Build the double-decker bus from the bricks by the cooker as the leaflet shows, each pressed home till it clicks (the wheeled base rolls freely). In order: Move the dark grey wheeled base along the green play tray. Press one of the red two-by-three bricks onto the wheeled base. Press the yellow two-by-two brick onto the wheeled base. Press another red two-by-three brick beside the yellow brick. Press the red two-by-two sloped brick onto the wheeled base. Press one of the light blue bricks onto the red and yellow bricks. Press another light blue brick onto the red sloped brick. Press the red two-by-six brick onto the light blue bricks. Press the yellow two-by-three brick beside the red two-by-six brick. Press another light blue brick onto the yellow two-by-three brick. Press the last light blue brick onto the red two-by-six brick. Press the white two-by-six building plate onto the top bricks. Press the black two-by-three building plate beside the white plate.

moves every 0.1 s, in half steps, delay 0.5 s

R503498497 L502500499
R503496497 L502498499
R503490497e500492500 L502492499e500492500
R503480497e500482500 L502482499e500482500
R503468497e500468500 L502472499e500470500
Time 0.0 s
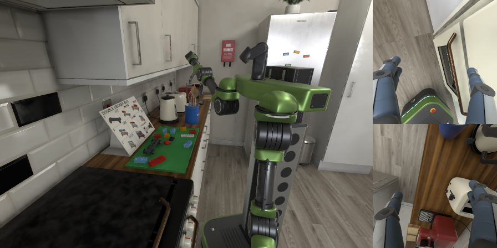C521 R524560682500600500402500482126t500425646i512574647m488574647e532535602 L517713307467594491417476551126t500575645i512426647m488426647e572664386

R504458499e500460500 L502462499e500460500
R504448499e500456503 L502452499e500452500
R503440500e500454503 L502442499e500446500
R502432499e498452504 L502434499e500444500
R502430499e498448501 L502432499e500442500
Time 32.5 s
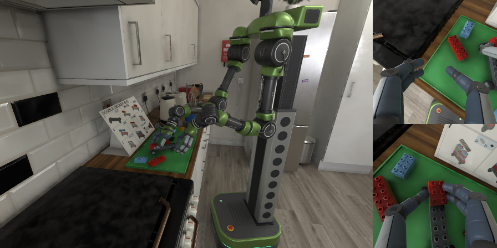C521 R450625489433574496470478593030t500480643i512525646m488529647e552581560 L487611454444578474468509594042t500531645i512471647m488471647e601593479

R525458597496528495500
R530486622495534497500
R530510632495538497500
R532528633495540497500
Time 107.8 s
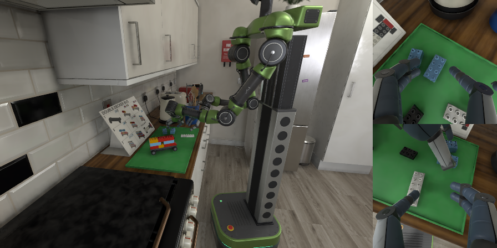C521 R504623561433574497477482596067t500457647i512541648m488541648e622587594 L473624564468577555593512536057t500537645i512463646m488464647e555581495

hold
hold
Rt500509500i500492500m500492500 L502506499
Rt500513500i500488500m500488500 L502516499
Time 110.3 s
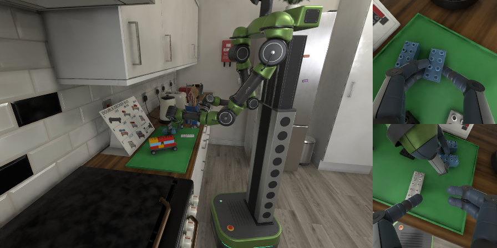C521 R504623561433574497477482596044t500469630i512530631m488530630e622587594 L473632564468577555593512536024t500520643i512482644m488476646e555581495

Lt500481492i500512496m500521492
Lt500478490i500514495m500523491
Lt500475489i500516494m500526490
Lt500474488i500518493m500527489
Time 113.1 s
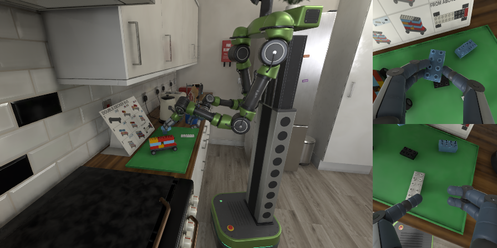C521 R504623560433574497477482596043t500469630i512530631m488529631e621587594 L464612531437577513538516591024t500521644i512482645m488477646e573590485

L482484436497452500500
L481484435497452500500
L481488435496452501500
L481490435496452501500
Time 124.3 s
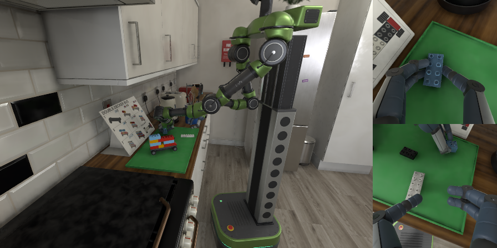C521 R504623560433574497477482596043t500469630i512530631m488529631e622587594 L457632565474576559596512526024t500520644i512481645m488478646e534565500

L506482474500482500500
L510472463501472502500
L514466449501462502500
L518460440503456503500
L518460435503452503500
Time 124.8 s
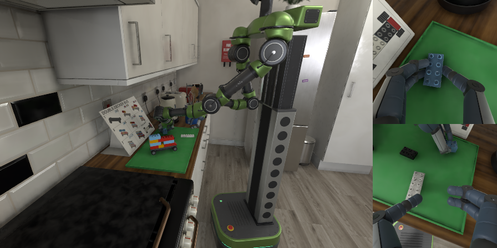C521 R504623561433574497477482596043t500469630i512530631m488529631e622587594 L457632564474576559596512527023t500520644i512481645m488478647e535566499

L515460435501450504500
L515462435501450504500
L514462436501450504500
L515464435501450504500
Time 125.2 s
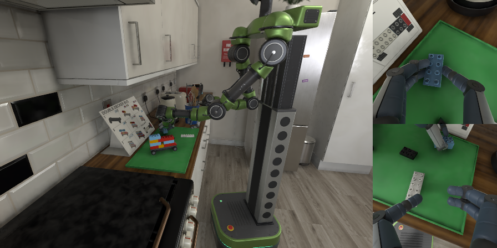C521 R504623561433574497477482596043t500469630i512530631m488529631e622587594 L458628558464576554590513542023t500520644i512482645m488478647e547577494

L514464436500450503500
L514466436500450503500
L514466436500450503500
L514466436500450503500m500525489
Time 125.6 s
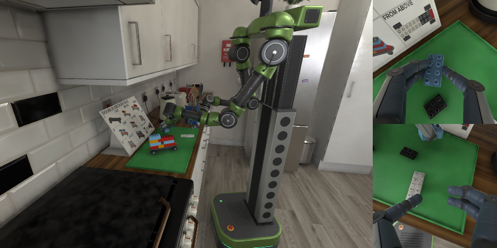C521 R504623560433574497477482596043t500469630i512530631m488529631e622587594 L460621547449575542574514566023t500520644i512482645m488478647e560585488

L514468436500450503500
L514468436500450503500
L514470436498450504500
L514470436498450504500
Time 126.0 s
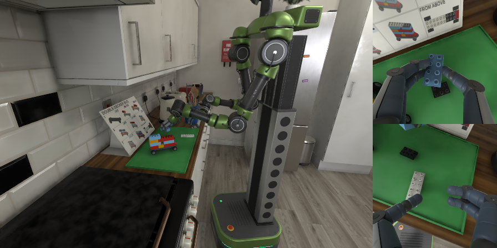C521 R504623560433574497477482596043t500469630i512530631m488529631e622587594 L462616536438574525552515584023t500520644i512482645m488478647e571589485

L512470437498450504500
L512472437498450504500
L512472437497450503500
L512476437497450503500
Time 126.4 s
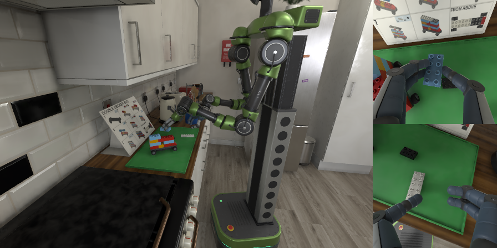C521 R504623560433574497477482596043t500469630i512530631m488529631e621587594 L464610524432573506526515595023t500520644i512482645m488479646e578591483

L511478438498452501500
L509484443498456501500
L510490450498462501500
L507504462497470503500
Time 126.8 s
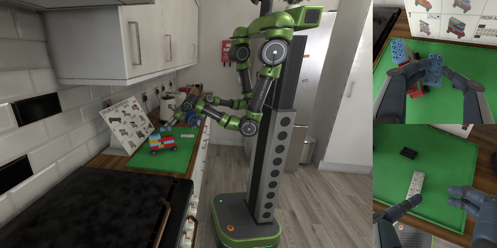C521 R504623560433574497477482596043t500469630i512530631m488529631e621587594 L466606513432572486497516599023t500520644i512482645m488479646e583592482

L506516476498480501500
L505526488498488501500
L503526495
L503520497
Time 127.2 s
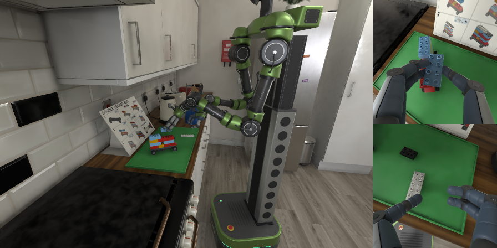C521 R504623560433574497477482596043t500469630i512530631m488529631e621587594 L467603503438571468471517594023t500520644i512482645m488479646e584592482

hold
hold
hold
Lt500475489
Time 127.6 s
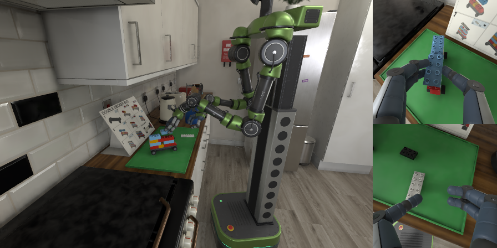C521 R504623560433574497477482596043t500469630i512530631m488529631e621587594 L468605498442571460460518590023t500520644i512482645m488479646e585592482

hold
hold
hold
hold
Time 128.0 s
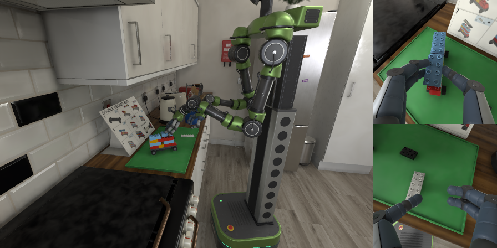C521 R504623560433574497477482596043t500469630i512530631m488529631e621587594 L468607498442570459459518590023t500520644i512482645m488479646e586592482

L507500502498500501500
L511502504497500503500
L515504505
L512504505497500503500
L510504502
L506504500
L504504499
L503506500
L503508500
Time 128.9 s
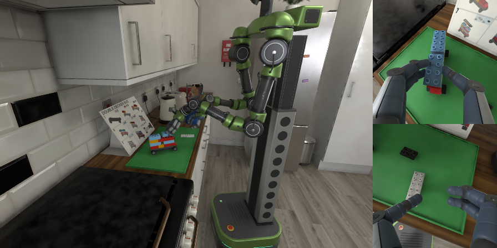C521 R504623560433574497477482596043t500469630i512530631m488529631e621587594 L470608499441569458459519589023t500520644i512482645m488479646e588593481

L503510500
L503514500497500500500
L503522503494500500500
L501528502493500498500
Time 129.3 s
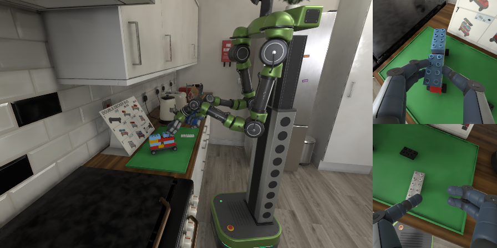C521 R504623560433574497477482596043t500469630i512530631m488529631e621587594 L470609499441569458459519589023t500520644i512482645m488479646e589593481

L501536502493500495500
L500542500494500492500t500474488m500524491
L500542500495500494500
L502542499496500493500
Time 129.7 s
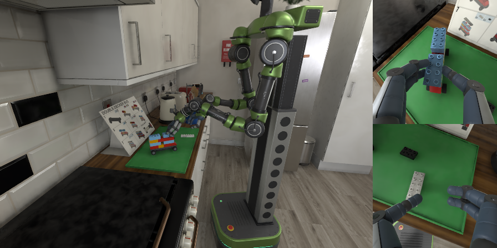C521 R504623560433574497477482596043t500469630i512530631m488529631e621587594 L470609499440567457459520589023t500520644i512481645m488478646e589593481

hold
hold
hold
hold
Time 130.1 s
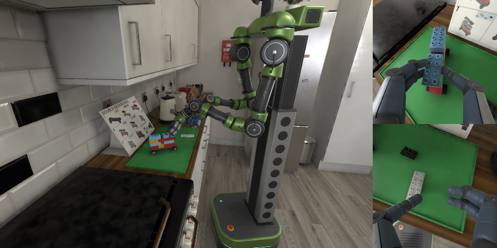C521 R504623560433574497477482596043t500469630i512530631m488529631e621587594 L470611500440565454459524588023t500517642i512478646m488476646e588593481

hold
R499498498 L502516493507500496500t500481492i500522493m500523492
R503494500 L504502492514500498500t500492497i500510498m500510498
R511488501 L504498492t500501500i500499500m500499500
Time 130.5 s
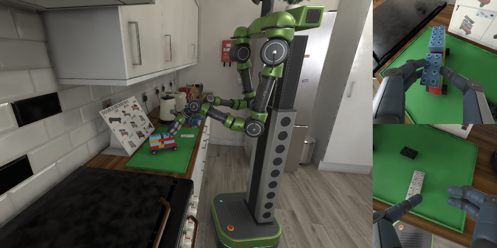C521 R504623561433574497477482596043t500469630i512530631m488529631e621587594 L470611500440565453459525588024t500516642i512476646m488475647e588593482

R520482502 L501498492t500501500i500498500m500498500
R528474502 Lt500502500i500496500m500497500
R534470503 L503496497503500500500t500499500i500499500m500500499
R534472503 L503488500t500502500i500497500m500497500
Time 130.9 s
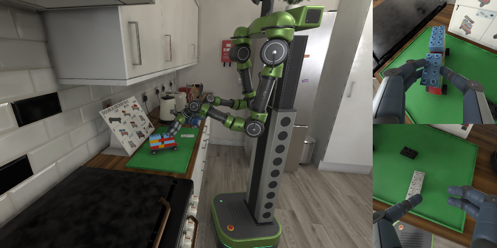C521 R504623561433574497477482596043t500469630i512530631m488529631e622587594 L470611500440567455459522588024t500517642i512476646m488475647e589593481

R529476504 L504478502t500516502i500488500m500489500
R521482503 L505456506503502497500t500522502i500489500
R514488501 L511440517505504493500t500520502
R508494501 L520434536510506487500t500507501
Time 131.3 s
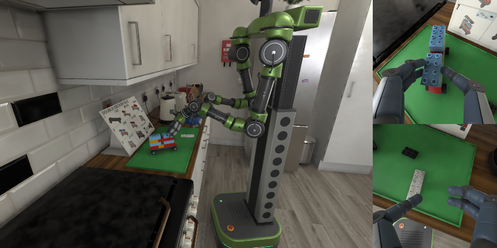C521 R508619561433574497477482596043t500469630i512530631m488529631e625585595 L470611499441568457459520589030t500520642i512473646m488473647e589593481

L533446554516510479500
L541470570519512470500t500498500
L546496579521516466500
L547518583521516463500
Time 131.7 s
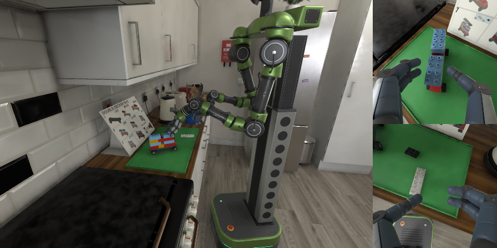C521 R512616562433574497477482596043t500469630i512530631m488529631e629584596 L471605500441570459460518590059t500539645i512463646m488463647e587593481

L548536585521518463500
L547548583520518462500
L547556583520518462500
L546562582517518462500
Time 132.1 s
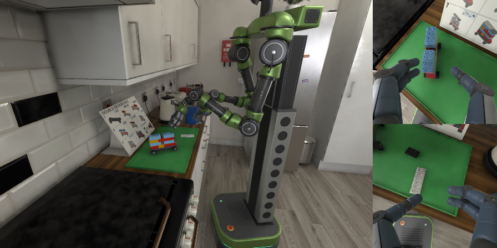C521 R512615562433574497477482596043t500469630i512530631m488529631e629584596 L477599511450581470468515594061t500540645i512462646m488462647e582592484

L546568582516518460500
L546572579514520461500
L542572574513518463500
L537566563511516470500
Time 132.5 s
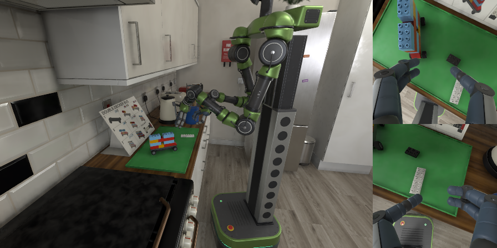C521 R512616562433574497477482596043t500469630i512530631m488529631e629584596 L485608527468594486482508598060t500540645i512462646m488462647e578591486

L531558552508514475500
L523542536506510482500
L515528524505506488500
L510514512
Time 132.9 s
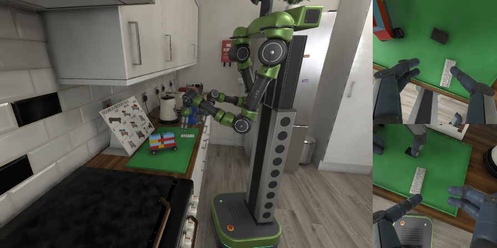C521 R512616562433574497477482596043t500469630i512530631m488529631e629584596 L492618539487599495493504600060t500540645i512462646m488462647e575590489

hold
hold
hold
hold
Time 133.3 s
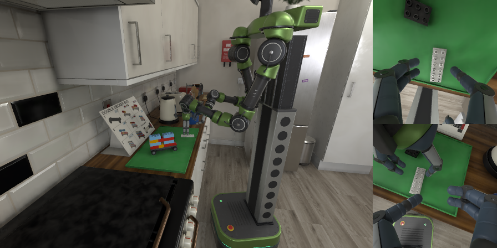C521 R512616562433574497477482596043t500469630i512530631m488529631e629584596 L496627547499600499499501600060t500540645i512462646m488462647e572589491

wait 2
Lt500505502i500495502m500494501
Lt500517503i500483503m500483503
Lt500528502i500474502m500476502
Lt500527499i500475499m500471498
Lt500519497i500480497
hold
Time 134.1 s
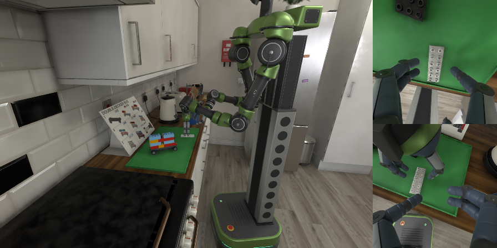C521 R512616562433574497477482596043t500469630i512530631m488529631e629584596 L497628548500600500500500600061t500540645i512462646m488462647e572589491

hold
Lm500498500
Lt500496500i500504500m500504500
L502500499t500488500i500512500m500512500
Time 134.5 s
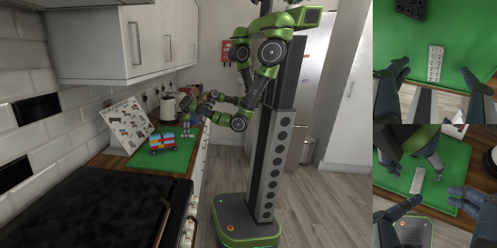C521 R512616562433574497477482596043t500469630i512530631m488529631e629584596 L497628548500600500500500600118t500569647i512435649m488433648e572589491

L502502499t500488500i500512500m500512500
Lt500489499i500511499m500511499
Lt500489500i500511500m500511500
Lt500489500i500511500m500512500
Lt500488500i500512500m500512500
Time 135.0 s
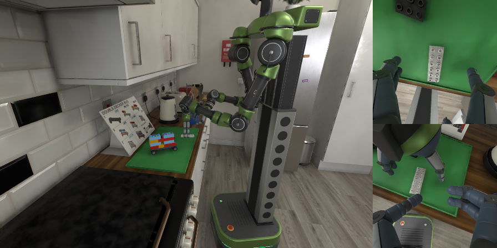C521 R512616562433574497477482596043t500469630i512530631m488529631e629584596 L497628548500600500500500600125t500572646i512430647m488429647e572589491

Lt500489497i500512496m500512496
Lt500489493i500512492m500512491
L503500500t500487486i500513485m500514485
R502500499 Lt500488487i500511488m500511488
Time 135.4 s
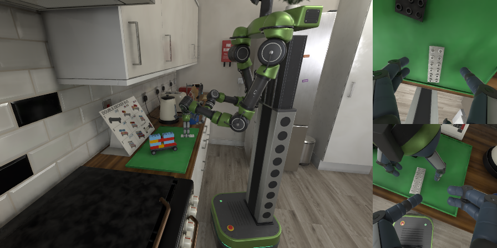C521 R512616562433574497477482596043t500469630i512530631m488529631e629584596 L497628548500600500500500600094t500556646i512445647m488445647e572589491

Re503488500 Lt500497499i500501500m500501500e500490500
Re503478500 L502500499t500491497i500505498m500505498e502480499
R504500499e506466500 L502500499t500499499i500499499m500499499e503470497
R504502499e506460500 Lt500491495i500506496m500506496e504464499
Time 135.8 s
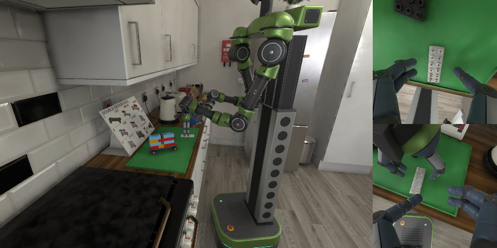C521 R512616562433574497477482596043t500469630i512530631m488529631e629584596 L497628548500600500500500600063t500542641i512462641m488462640e572589491

Re506456500 Lt500486493i500510496m500510496e506460498
Re503452500 Lt500479486i500517491m500516492e504454499
Re502448499 Lt500506500i500497499m500497500e504450499
Re500446500 Li500491502e503448497
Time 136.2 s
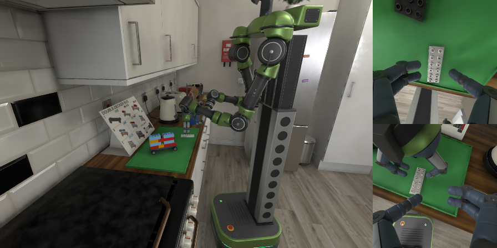C521 R512616562433574497477482596043t500469630i512530631m488529631e630581596 L497628548500600500500500600044t500531633i512469634m488470633e573586491

Re499446498 Lt500515506e502448499
Re499450498 Le502450499
R502498499e497454500 Le500454500
Re496460498 Lm500499500e500458500
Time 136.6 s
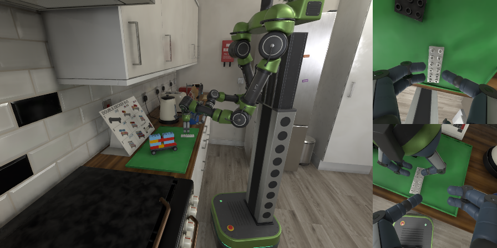C521 R512616562433574497477482596043t500469630i512530631m488529631e630573596 L497628548500600500500500600016t500514623i512482627m488481627e573579491

R502496499e497468500 Le498466501
Re499476498 L503496500
hold
hold
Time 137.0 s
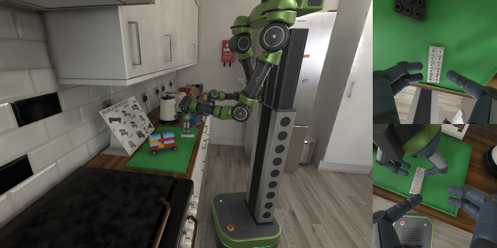C521 R512616562433574497477482596043t500469630i512530631m488529631e630564596 L497628548500600500500500600042t500530629i512471630m488471631e573571490

hold
hold
L502504499
L503514497
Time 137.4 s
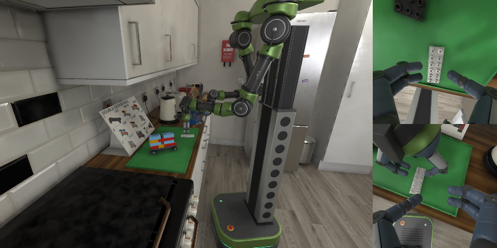C521 R512616562433574497477482596043t500469630i512530631m488529631e630560596 L497628548500600500500500600043t500530629i512470630m488471631e573566490

L503528497
L504536499
L503534500
L503524500
L503512500
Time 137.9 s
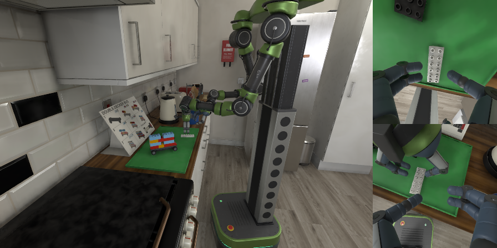C521 R512616562433574497477482596043t500469630i512530631m488529631e630560596 L497629548500600500500500600043t500530629i512470630m488471631e573566490

hold
hold
Lt500496500i500504500m500504500
L502500499t500488500i500512500m500512500
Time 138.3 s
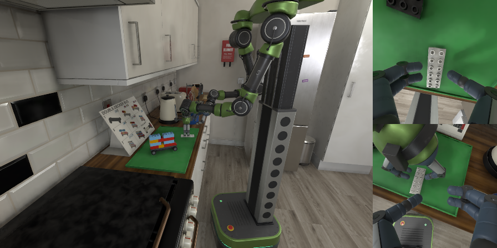C521 R512616562433574497477482596043t500469630i512530631m488529631e630560596 L497634548500600500500500600043t500530629i512470630m488471631e573566491

Li500512500m500512500
Lt500488500i500512500m500512500
Lt500497499i500502499m500502499
Lt500495497i500503498m500504498
hold
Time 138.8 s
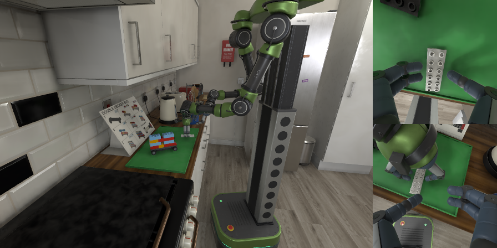C521 R512616562433574497477482596043t500469630i512530631m488529631e630560596 L497636548500600500500500600039t500528629i512472630m488473631e573566491

Lt500497499i500503499
Lt500498500
Lt500497499i500503499
Li500504499m500504499
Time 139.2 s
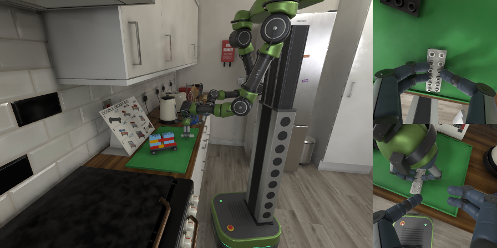C521 R512616562433574497477482596043t500469630i512530631m488529631e630560596 L497636548500600500500500600018t500518629i512483630m488483631e573565491

Lt500496499
hold
Lt500495498i500505498m500506498
hold
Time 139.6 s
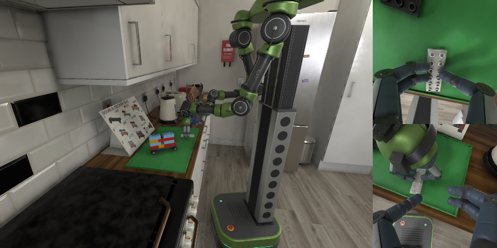C521 R512616562433574497477482596043t500469630i512530631m488529631e630560596 L497635548500600500500500600016t500516628i512483630m488483630e573565491

Lt500494497i500507497m500507497
Lt500493497
Lt500493496m500508496
Lt500492496i500508496
